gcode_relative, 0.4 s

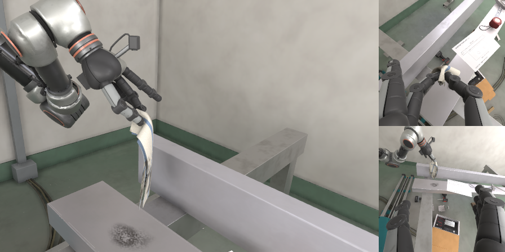R 530 -33 998, 17 89 -41, 96 -6 28, 126, tips 0 -75 145, 23 74 147, 0 74 147, -23 74 147. L 526 476 865, 53 36 -77, 56 -83 -1, 0, tips 0 13 146, 23 -88 141, 0 -5 148, -23 -88 141. Camera 971 112 1073, -60 71 -37, 74 66 7

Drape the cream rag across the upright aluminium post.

T2 G91 G1 X31.3 Y56.0 Z44.3 A0.3 B-0.2 C14.8 S0.0
T2 M100 (thumb) 0.0 -6.0 -4.0
T2 M100 (middle) 0.0 9.3 -7.4
